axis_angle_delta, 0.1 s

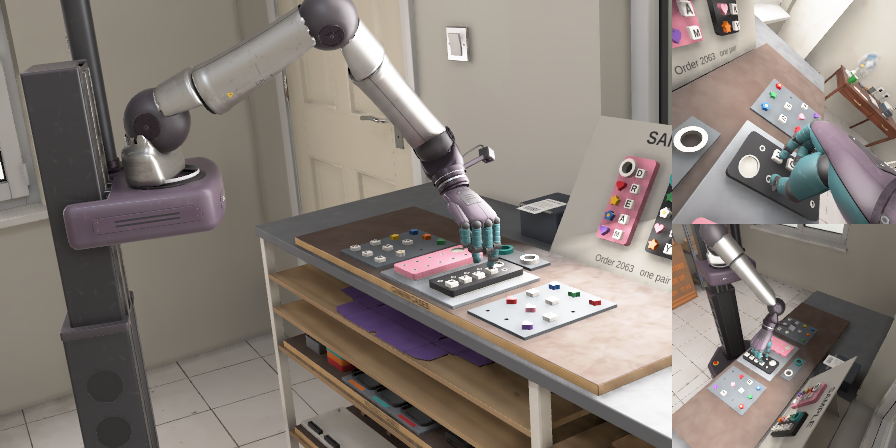R 612 -70 67, 0 -1 -100, 32 -95 1, 13, tips 15 27 125, 15 66 126, 6 43 74, -10 41 66, -21 39 59. Base. Camera 145 -1604 639, 12 95 -29, 98 -16 -10

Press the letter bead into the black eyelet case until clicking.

position: 0.0 0.1 -1.1; rotation: 0.78 0.62 0.09 0.2; gripper: 1.3; thumb: 0.0 0.0 0.0; index: 0.0 0.0 0.0; middle: 0.0 0.0 0.0; ring: 0.0 0.0 0.0; little: 0.0 0.0 0.0
